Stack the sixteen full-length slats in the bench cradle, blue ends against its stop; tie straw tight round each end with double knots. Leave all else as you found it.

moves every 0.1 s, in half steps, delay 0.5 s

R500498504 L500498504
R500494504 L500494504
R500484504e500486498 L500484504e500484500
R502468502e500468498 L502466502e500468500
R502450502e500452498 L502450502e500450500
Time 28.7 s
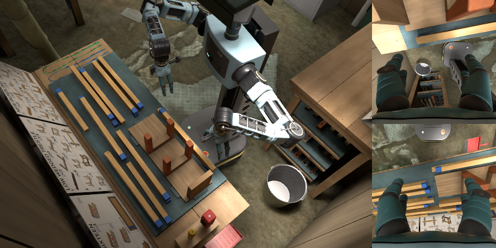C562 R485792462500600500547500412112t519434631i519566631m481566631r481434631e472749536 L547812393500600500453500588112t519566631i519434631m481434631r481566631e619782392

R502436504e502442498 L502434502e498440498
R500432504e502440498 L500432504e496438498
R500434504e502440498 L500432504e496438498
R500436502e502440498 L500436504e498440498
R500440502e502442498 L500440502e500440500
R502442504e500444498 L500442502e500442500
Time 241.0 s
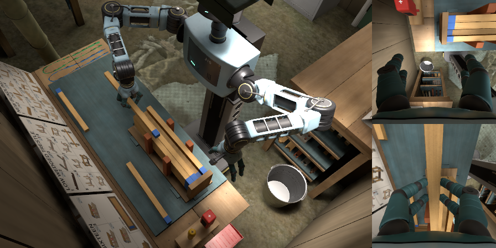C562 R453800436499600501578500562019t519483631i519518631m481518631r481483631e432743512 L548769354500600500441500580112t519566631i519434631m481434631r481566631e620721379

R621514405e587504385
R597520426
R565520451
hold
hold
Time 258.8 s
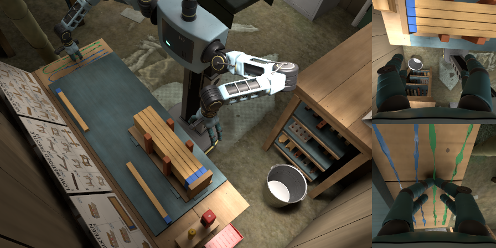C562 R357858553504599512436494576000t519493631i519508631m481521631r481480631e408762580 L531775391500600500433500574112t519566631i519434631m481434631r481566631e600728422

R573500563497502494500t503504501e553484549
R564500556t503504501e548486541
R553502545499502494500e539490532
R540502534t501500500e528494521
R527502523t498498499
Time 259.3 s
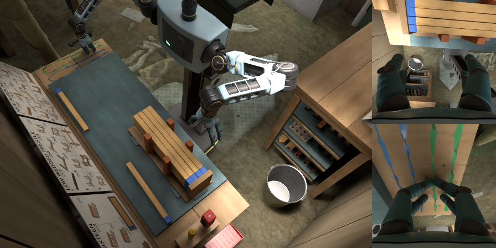C562 R374858567507599510436497577000t518492630i519507630m481521631r481480631e420757595 L531775391500600500433500574112t519566631i519434631m481434631r481566631e600728422

Rt497496499
hold
Rt497496499
hold
Rt498498500i500497499
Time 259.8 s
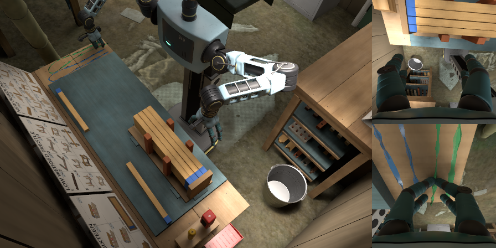C562 R386858577510599509437500578000t521495631i519509631m481521631r481480631e430754603 L531775391500600500433500574112t519566631i519434631m481434631r481566631e600728422

Rt501501501
R509500505t502503501i500497499
R513500511i500498500
R522502518t503504501i500499500
R529502523t503504501i500500501
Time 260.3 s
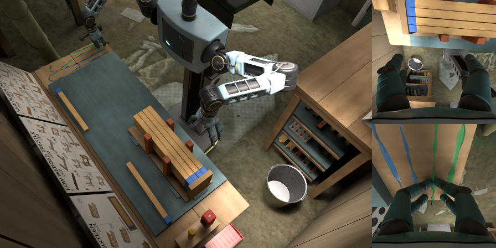C562 R386858578511599509437500578000t517490629i519507630m481521631r481480631e431754604 L531775391500600500433500574112t519566631i519434631m481434631r481566631e600728422

R531502525t503504500
R527502523t501503500i500499499
R518504516t498501499
Rt497497499
Rt497496499
Rt497496499
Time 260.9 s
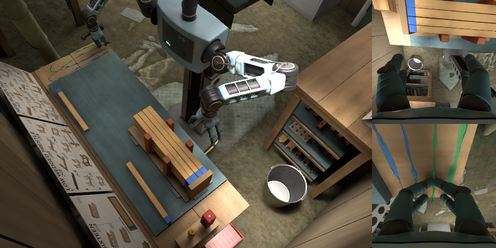C562 R389858580510599509437500578000t520494631i519507631m481521631r481480631e433753605 L531775391500600500433500574112t519566631i519434631m481434631r481566631e600728422

Rt497497499i500497499
Rt498498500i500496499
R502498500t500501501
R502492500t502502501i500498500
R500484498t503504501i500500501
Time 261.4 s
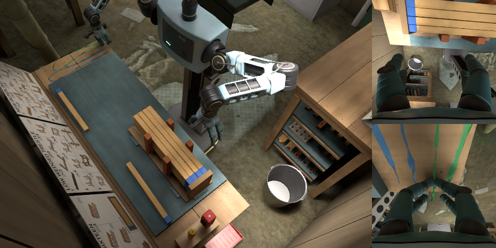C562 R392858582511599509437500578000t519493630i519508630m481521631r481480631e435752606 L531775391500600500433500574112t519566631i519434631m481434631r481566631e600728422

R496478496t503504500
R485476488t501502500i500501500
R469478475i500500499
R449482457498500502500i500499499
R428484441
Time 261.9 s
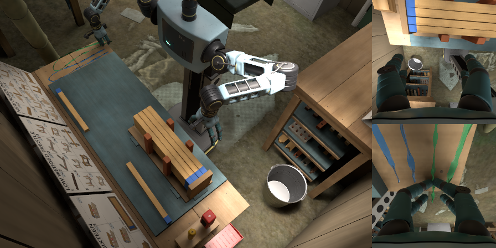C562 R392858582511599509437500578000t517491631i519505630m481521631r481480631e435752606 L531775391500600500433500574112t519566631i519434631m481434631r481566631e600728422

R414486430t500500499
R410490425498500502500
R410494425
R408496423498500504500
R408496425
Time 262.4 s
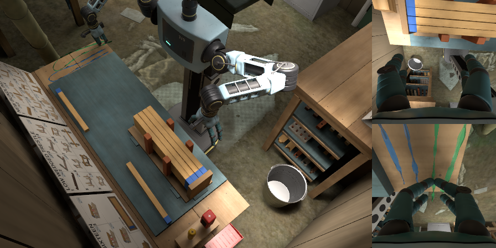C562 R388853579511599509437500578000t519493631i519508631m481521631r481480631e434752606 L531775391500600500433500574112t519566631i519434631m481434631r481566631e600728422

R410498425498500504500
R421498432
R434500444498500504500
R456500462
hold
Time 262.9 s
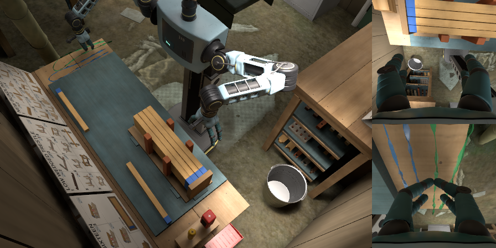C562 R368852563510599508437500578000t519493630i519507631m481521631r481480631e417758592 L530775391500600500433500574112t519566631i519434631m481434631r481566631e600728422

hold
hold
hold
hold
R502504500500498500500
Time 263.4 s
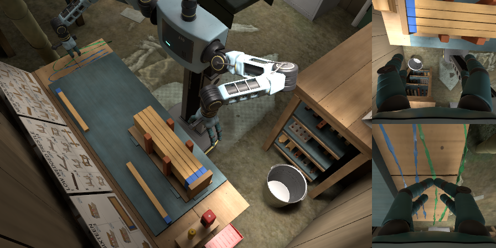C562 R354852552509599507438500578000t519493630i519507631m481521631r481480631e409761581 L530775391500600500433500574112t519566631i519434631m481434631r481566631e600728422

R502510500
R504516498500496500500
R504522498500494500500e493502487
R504522498
R504520500
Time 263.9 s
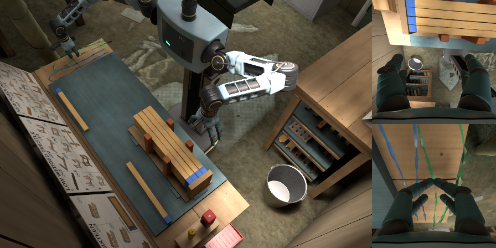C562 R353852551508599507437500578000t519493630i519507631m481521631r481480631e408762580 L531775391500600500433500574112t519566631i519434631m481434631r481566631e600728422

R502518500
R502514500
R502510502
R504506504
R511504509
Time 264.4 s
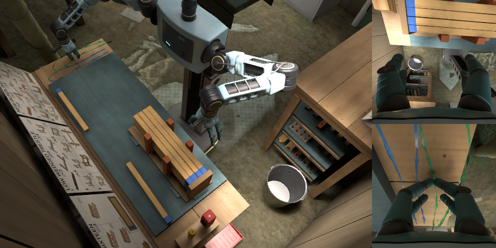C562 R353856551508599507435500576000t519493630i519507631m481521631r481480631e408762578 L531775391500600500433500574112t519566631i519434631m481434631r481566631e600728422

R520504516t499501500i500498499
R538502532502502498500t499502501
R555502547502504498500i500497499
R560502552502506498500i500498499
R555504549t499500501i500498500
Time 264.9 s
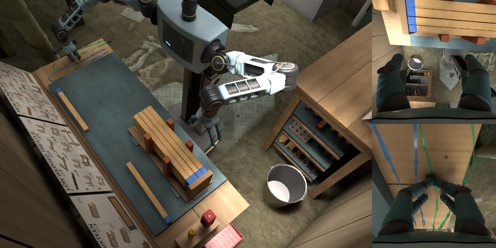C562 R354858551508599507435500576000t519493630i519507630m481521631r481480631e407763577 L531775391500600500433500574112t519566631i519434631m481434631r481566631e600728422

R538504534502504496500t499498500
R522504520t499497500i500498499
Rt500496499i500498499
Rt500496499
Rt501496500i500498499
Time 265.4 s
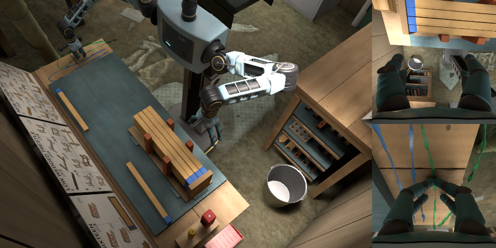C562 R361858557508599507437499577000t518495631i519508631m481521631r481480631e411761585 L531775391500600500433500574112t519566631i519434631m481434631r481566631e600728422

Rt501498501
Rt502501501i500498500
Rt501504501
Ri500500501
Rt500504501
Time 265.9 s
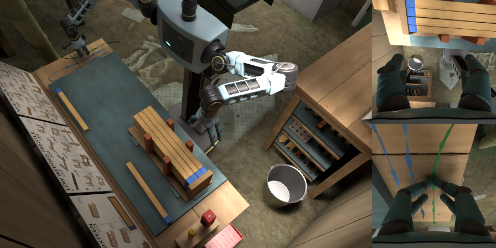C562 R365858560509599507438500578000t518491630i519507630m481521631r481480631e414760588 L531775391500600500433500574112t519566631i519434631m481434631r481566631e600728422

Rt499504501
Rt498504500i500499499
Rt498503499
Rt498501498
Rt499496499
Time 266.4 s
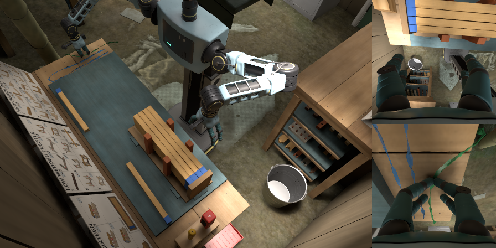C562 R365858560509599507438500578000t519493631i519507631m481521631r481480631e414760588 L531775391500600500433500574112t519566631i519434631m481434631r481566631e600728422

hold
Rt501496499
Ri500498500
Rt502498501i500498500
Rt503501501
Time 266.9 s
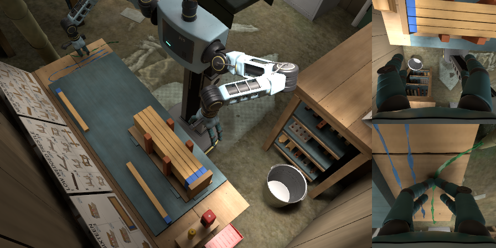C562 R365858560509599507438500578000t517494630i519508630m481521631r481480631e414760588 L531775391500600500433500574112t519566631i519434631m481434631r481566631e600728422

R509502505t503504501
R515502511t502504501
R527502523t500504501i500499500
R540504536t497504501i500500499
R553504549t497502500i500499499
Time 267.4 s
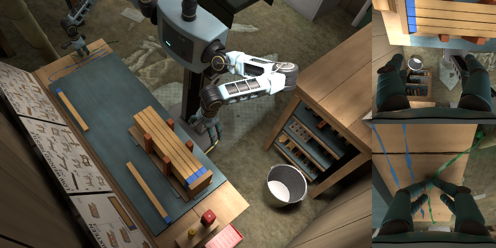C562 R365858560509599507438500578000t519491630i519506630m481521631r481480631e414760588 L531775391500600500433500574112t519566631i519434631m481434631r481566631e600728422

R564504558502500498500t497500499
R571504561t497496499
R573504561t497496499
R570504557504500496500t498496499
R564502554t500497500i500497500
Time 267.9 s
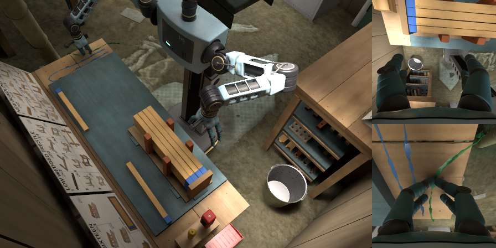C562 R369858563509599507437500578000t520496631i519509631m481521631r481480631e416759591 L531775391500600500433500574112t519566631i519434631m481434631r481566631e600728422

R553502545t502498501e535490527
R540502534t503501502i500498500
R524502522t503504501i500499501
Rt503504501i500501500
R507504507t502504501
